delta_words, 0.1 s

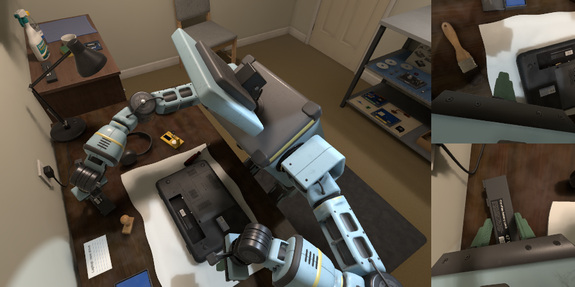R -468 870 500, -31 90 29, 67 -2 75, 49. L 29 801 210, -37 93 -2, -7 -1 100, 0. Base. Camera 923, 1 75 66, 100 -2 0

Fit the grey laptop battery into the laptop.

R right 4 up 41 near 2 ccw 8 close 13 L right 0 open 1
